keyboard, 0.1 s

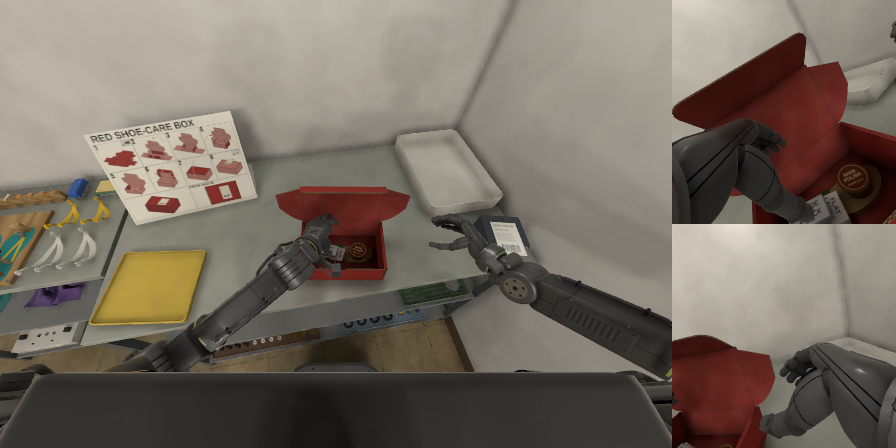R 247 517 323, -81 49 33, 24 -24 94, 50, tips 12 8 105, 17 71 105, 3 71 105, -11 71 102, -23 72 92. L -11 560 332, 27 92 29, -16 34 -93, 71, tips 12 3 105, 18 -81 106, 3 -81 105, -11 -82 102, -24 -82 89. Base. Head 0 56. Camera 713, 0 83 56, 100 0 0

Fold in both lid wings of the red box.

R> w11 k1 q1 j3 L> a22 r4 s2 k1 e1 l3
